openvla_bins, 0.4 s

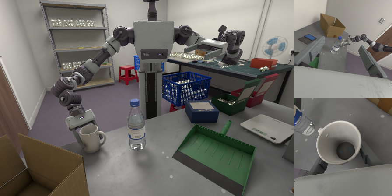R -235 190 601, 54 81 -23, -72 30 -63, 71. L 216 -196 611, -83 39 -39, -55 -47 70, 104. Camera 451, -2 -91 -40

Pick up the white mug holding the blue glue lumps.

145 85 96 109 114 134 150 128 128 128 128 128 128 255
